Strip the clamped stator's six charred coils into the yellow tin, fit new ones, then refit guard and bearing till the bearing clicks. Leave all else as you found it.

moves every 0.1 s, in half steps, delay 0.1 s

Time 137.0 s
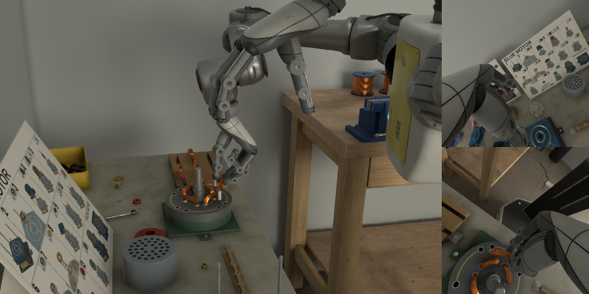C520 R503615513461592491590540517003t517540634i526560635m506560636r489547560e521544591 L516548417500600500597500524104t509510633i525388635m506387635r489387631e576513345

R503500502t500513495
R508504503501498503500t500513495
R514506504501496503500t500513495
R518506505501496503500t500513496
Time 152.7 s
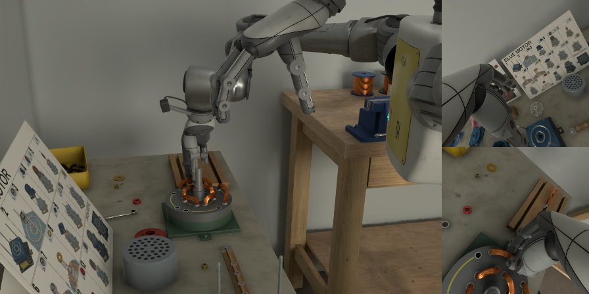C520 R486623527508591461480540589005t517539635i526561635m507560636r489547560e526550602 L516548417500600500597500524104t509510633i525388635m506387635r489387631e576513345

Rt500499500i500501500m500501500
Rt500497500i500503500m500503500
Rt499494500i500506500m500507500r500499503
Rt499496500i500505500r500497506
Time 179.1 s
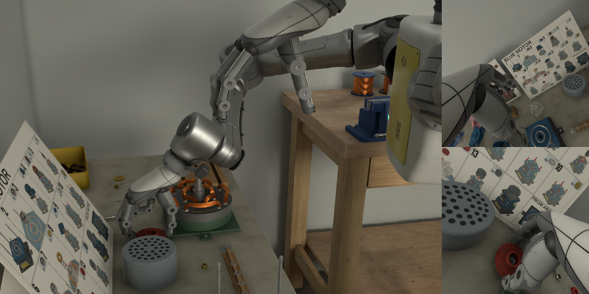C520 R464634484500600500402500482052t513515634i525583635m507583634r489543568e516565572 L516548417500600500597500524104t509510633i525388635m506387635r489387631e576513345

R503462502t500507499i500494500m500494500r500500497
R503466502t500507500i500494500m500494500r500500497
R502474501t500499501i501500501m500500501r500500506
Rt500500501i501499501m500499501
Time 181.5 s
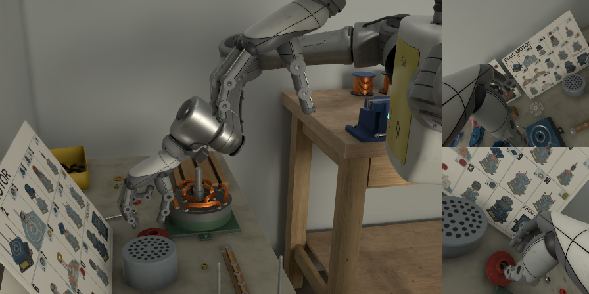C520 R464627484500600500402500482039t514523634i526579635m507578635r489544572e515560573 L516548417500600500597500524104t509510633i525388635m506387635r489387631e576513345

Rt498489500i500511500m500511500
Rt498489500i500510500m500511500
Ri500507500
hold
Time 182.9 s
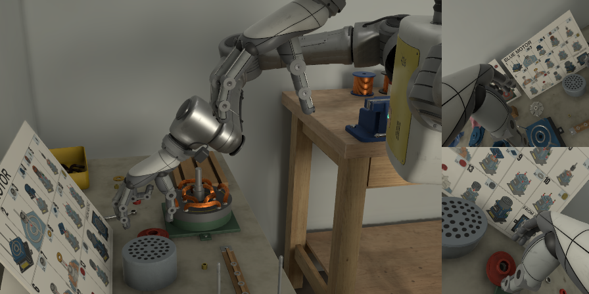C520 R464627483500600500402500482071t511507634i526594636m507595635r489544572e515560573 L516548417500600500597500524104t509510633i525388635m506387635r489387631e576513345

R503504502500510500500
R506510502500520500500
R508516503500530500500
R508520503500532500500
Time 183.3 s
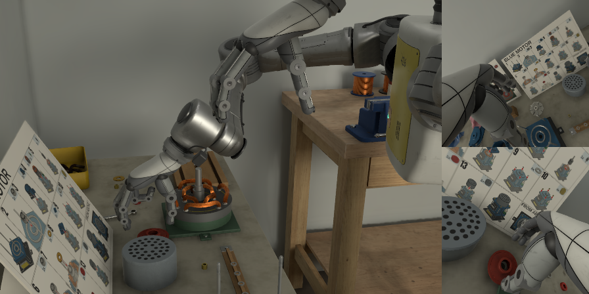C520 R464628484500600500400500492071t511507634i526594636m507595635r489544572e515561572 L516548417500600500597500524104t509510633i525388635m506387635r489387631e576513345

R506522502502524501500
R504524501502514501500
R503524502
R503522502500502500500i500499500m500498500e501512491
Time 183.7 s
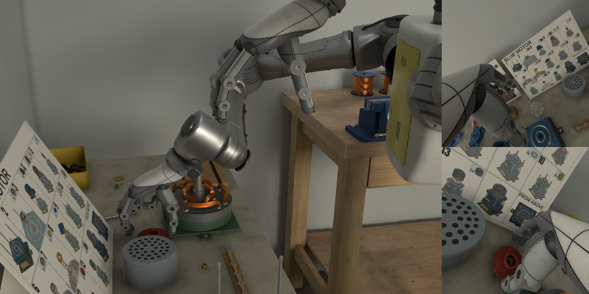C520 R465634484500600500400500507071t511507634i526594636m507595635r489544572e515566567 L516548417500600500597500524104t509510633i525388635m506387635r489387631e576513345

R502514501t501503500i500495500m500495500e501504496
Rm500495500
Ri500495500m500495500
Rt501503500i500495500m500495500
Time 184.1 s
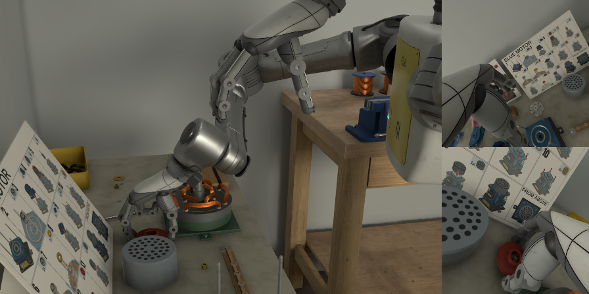C520 R465636484500600500400500508064t512510634i526590636m507590636r489544572e515568567 L516548417500600500597500524104t509510633i525388635m506387635r489387631e576513345

Ri500495500m500495500
Rt500499500i500495500m500500499
Rt500503500i500499500m500499500r500500499
Rt500509499i499498499m500497499r500500498
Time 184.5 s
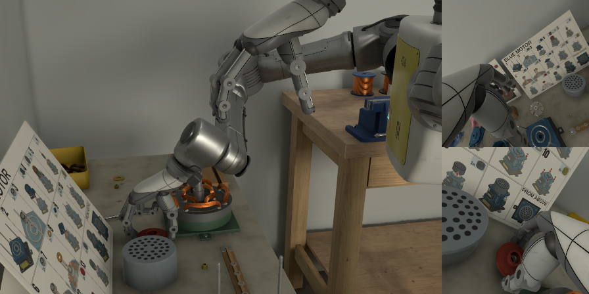C520 R465636484500600500400500508062t512508634i526586636m507588635r489544572e515568567 L516548417500600500597500524104t509510633i525388635m506387635r489387631e576513345

Rt501514499i499497499m500494499r500500497
R502496501t501512500i499495500r500500497
R502486501t501512499i500493500m500492499r500500497
R503472502t500512499r500500497
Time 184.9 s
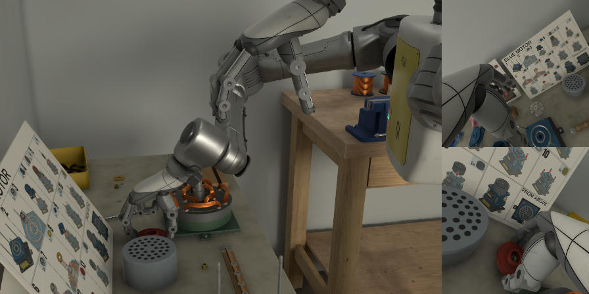C520 R465636484500600500400500508060t512511634i525587635m507587635r489544568e515568567 L516548417500600500597500524104t509510633i525388635m506387635r489387631e576513345

R503464502t500512499r500500497
R502462501t501513499r500500497
R502464501t501513499r500501497
R502470501t501513499r500501497
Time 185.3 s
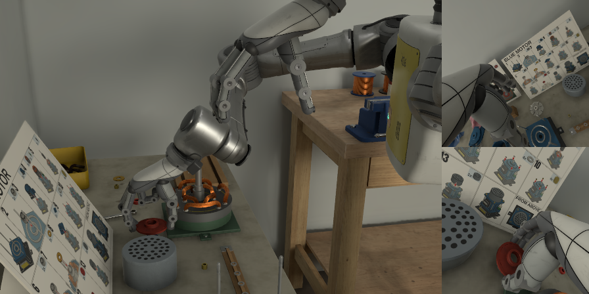C520 R465629484500600500400500508059t512511634i526586636m507587635r489544564e515565568 L516548417500600500597500524104t509510633i525388635m506387635r489387631e576513345

Rt501512499
R502494501t501512499r500501498
Rt501513499
Rt501513499r499501499
R503494502t501513499r499501499
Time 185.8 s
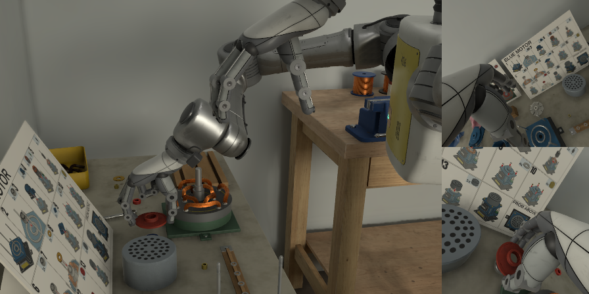C520 R465626484500600500400500508059t512511634i526586636m507587635r489545561e514563568 L516548417500600500597500524104t509510633i525388635m506387635r489387631e576513345

R503478502500498500500t501513499e497482501
R506460506500496500500t501513499e498472511
R519444522500492500500t501513499e500462529
R536436540500488500500t501513499e506458552
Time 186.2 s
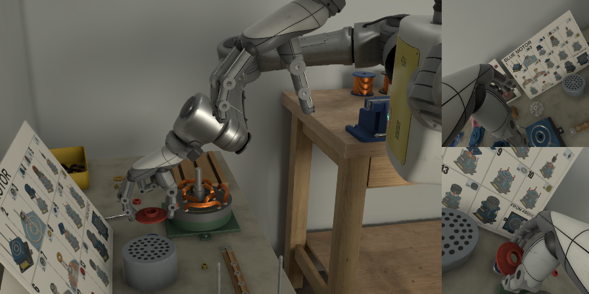C520 R465622484500600500400500506059t512511634i526586636m507587635r488546560e514559569 L515548417500600500597500524104t509510633i525388635m506387635r489387631e576513345

R544430553500486500500t501512499i499494499e515454572
R551434560500484500500t501512499e520454575
R556444563501484498500t501513499
R560456566501484498500t501513500
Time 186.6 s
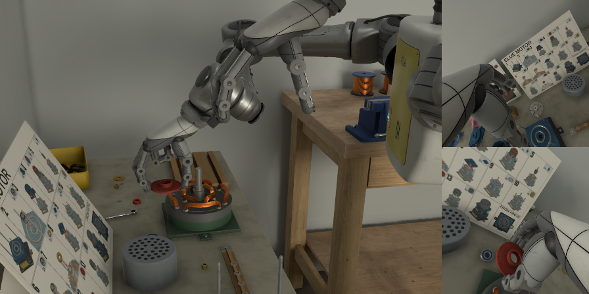C520 R473609494499600500400499497059t512510634i526585635m507586635r488546560e517550583 L516548417500600500597500524104t509510633i525388635m506387635r489387631e576513345

R560474568499484497500t501513500
R559492567499486497500t501513500
R542508549501488498500t501513499
R523516527501492498500t501513499
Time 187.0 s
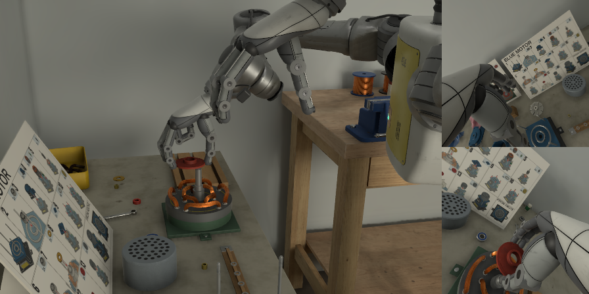C520 R486603507499600500401499486059t512510634i526585635m507586635r488546560e525547600 L516548417500600500597500524104t509510633i525388635m506387635r489387631e576513345

R509514511t501513499
Rt501513499
Rt501513499
Rt501513499
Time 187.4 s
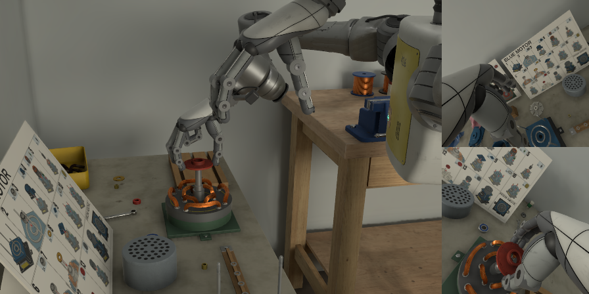C520 R488606510500600500402500482059t512510634i526585635m507586635r488546560e528548604 L515548417500600500597500524104t509510633i525388635m506387635r489387631e576513345

Rt501513500
R502502501t501513500
R502508501t501513499
R503512502t501513499
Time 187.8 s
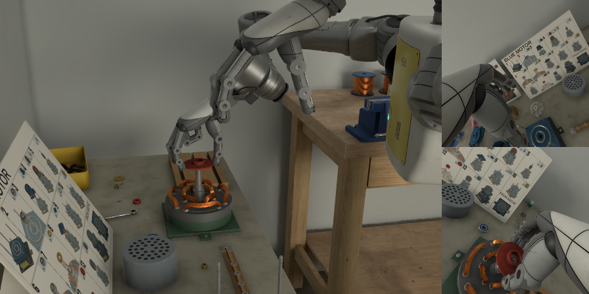C520 R488606510500600500402500482059t512510634i526585635m507586635r488546560e528548604 L516548417500600500597500524104t509510633i525388635m506387635r489387631e576513345

R503512502t501513499
R503514502t501513499
R502518501t501513499e500508500
R502526501t501513499
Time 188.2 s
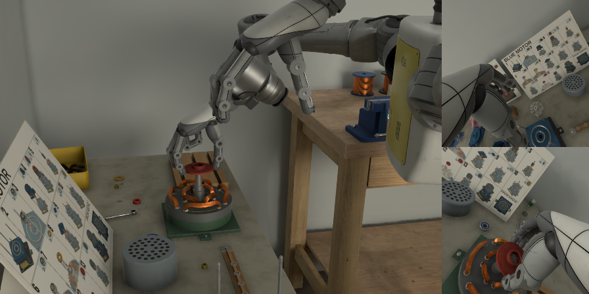C520 R489609510500600500402500482059t512510634i526586635m507586635r488546560e528551604 L516548417500600500597500524104t509510633i525388635m506387635r489387631e576513345

R502534501t501513499
R503540502t501513499
R503538502t501513499
R503528502t501513499
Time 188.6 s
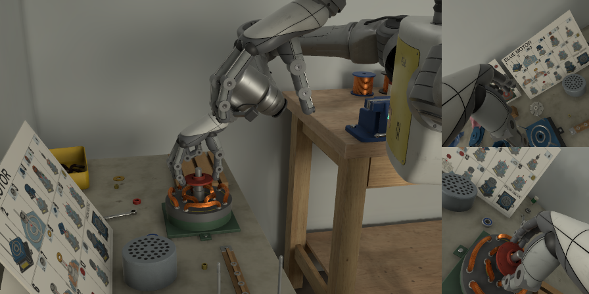C520 R489616510500600500402500482059t512510634i526586635m507586635r488546560e528555603 L516548417500600500597500524104t509510633i525388635m506387635r489387631e576513345

R502518501t500510500i499496500m500495499
R502508501t500503500i500499500m500498500
R502504501t500499500i500501500m500501500
hold
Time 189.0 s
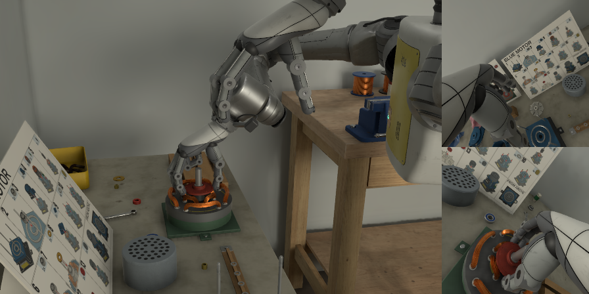C520 R489621510500600500402500482060t512510634i526586635m507586635r488546560e528559603 L516548417500600500597500524104t509510633i525388635m506387635r489387631e576513345

Ri500501500m500501500
Rt500499500i500501500m500501500
Rt500497500i500503500m500503500
Rt499496500i500504500m500504500
Rt500498500i500505500m500505500r500499502
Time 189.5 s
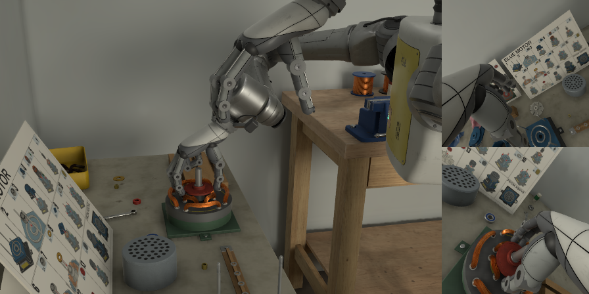C520 R489621510500600500402500482066t511507634i526589635m507590636r488546560e528559603 L516548417500600500597500524104t509510633i525388635m506387635r489387631e576513345

R503494502t500501500i500504500r500499506
R503478502t500503500
R502458501r501499506
R498430496r501499505e494444501
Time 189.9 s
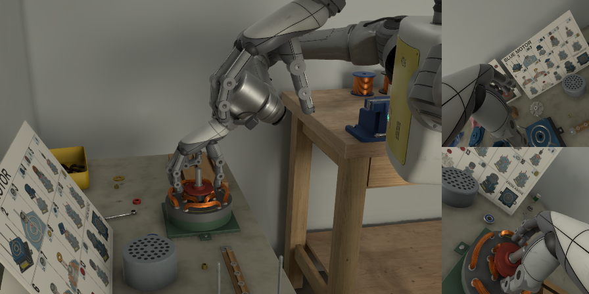C520 R489618510500600500402500482070t511507634i526593635m507594635r489545566e528558603 L516548417500600500597500524104t509510633i525388635m506387635r489387631e576513345

R492412490t500501500i500498500m500499500r501499505e489430491 Le497498501
R473430465t501504500i500495500m500495500r500499503e475446465
R449468440t501508500i500491500m500492500e462476437
R434508426500498500500t502510500i500490500m500490500
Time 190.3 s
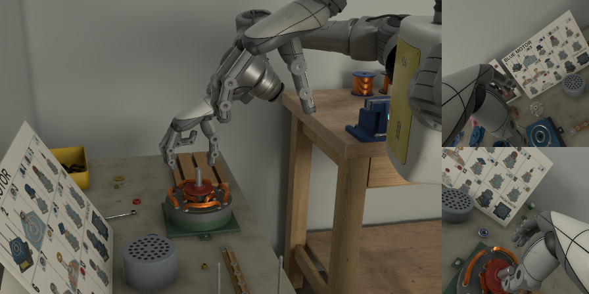C520 R484604505500600500402500482064t512510634i526590635m507591636r489544571e525547600 L516548417500600500597500524104t509510633i525388635m506387635r489387631e576513345

R435536428t502511500i500495500m500495500
R440556434t501503500i500495500m500495500
R447566442t500503500i500496500m500496500
R459574454t499500500i500499500m500498500e486554441
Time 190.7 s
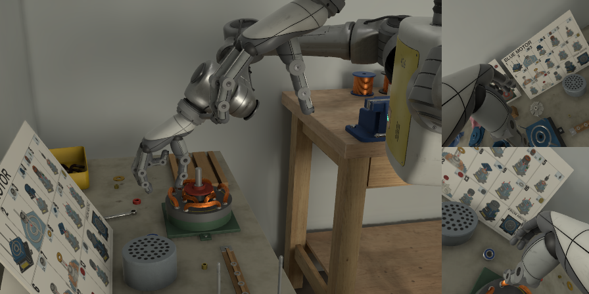C520 R470613490501600500402501481046t514520634i526581635m507582636r489543571e518551584 L515548417500600500597500524104t509510633i525388635m506387635r489387631e576514345

R471576464t500506499i499498500m500497499r500500498e494550455
R485564483t500501500i500499500m500499500r499500500
R496550495t500502500i500498500m500498500r500500501
R502528501t500499500i501500500m500500501r500500501
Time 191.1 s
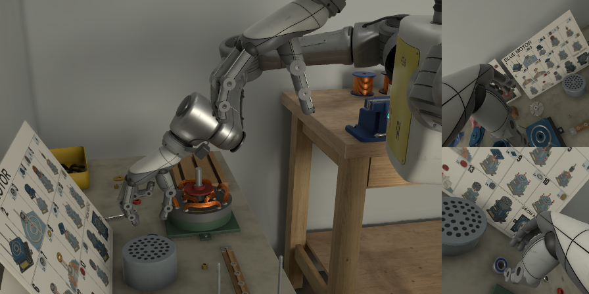C520 R464627484501600500402501481040t514523634i526579635m507579635r489543571e515560574 L515548417500600500597500524104t509510633i525388635m506387635r489387631e576513345

Ri500501500
R503500502i500501500
Rm500500499
R503500502
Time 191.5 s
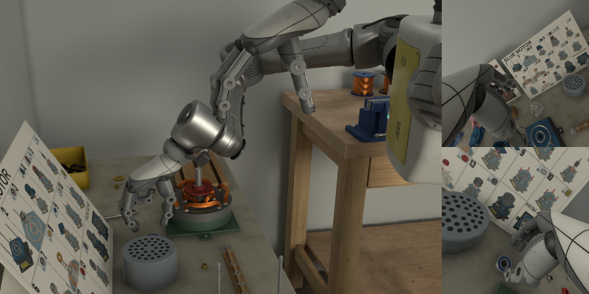C520 R464629484500600500402500481041t514522634i526579635m507579636r489543571e516564574 L516548417500600500597500524104t509510633i525388635m506387635r489387631e576513345

R505510503
R507522504
R505526503
R503526502
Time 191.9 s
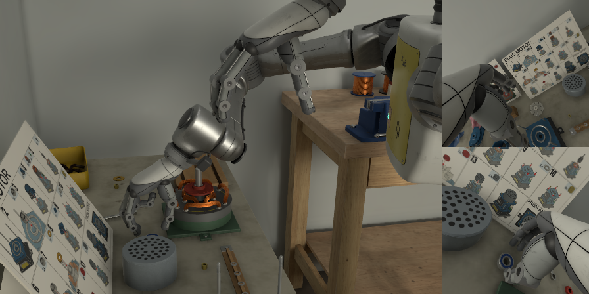C520 R465632484500600500402500481041t514522634i526579635m507579635r489543571e516565574 L516548417500600500597500524104t509510633i525388635m506387635r489387631e576513345

R503522502
R502518501i500499500m500499500
R502510501t501504500i500495500m500496500
R503506502
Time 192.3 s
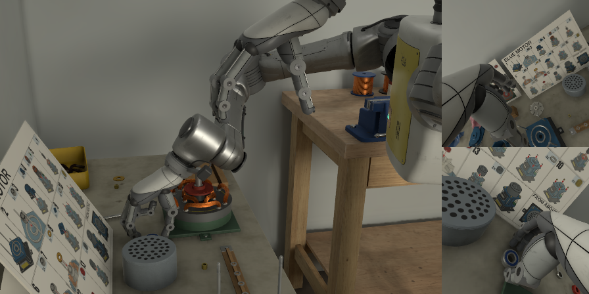C520 R465637484500600500402500481039t514523633i526579635m507579635r489543571e517569574 L516548417500600500597500524104t509510633i525388635m506387635r489387631e576513345

Rt500503501i500495500m500496500
Rt500502500i500495500m500496500
Rt500503500i500495500m500496500
Rt501504500i500499500m500496500
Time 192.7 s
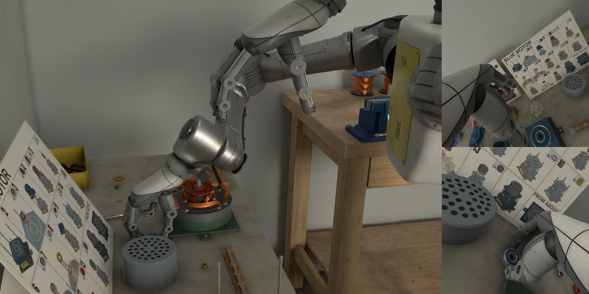C520 R465637484500600500402500481030t515526634i526573636m507573635r489543571e517570574 L516548417500600500597500524104t509510633i525388635m506387635r489387631e576513345

Rt500499500m500495500
Rt500504499i499497499m500499499
R502500501t501510498i499494499m500497499r500500497
R502498501t501515497i499492498m500495498
R502488501t501515497r500500497
R502474501t501514497i499492498m500493498r500500497e494478498
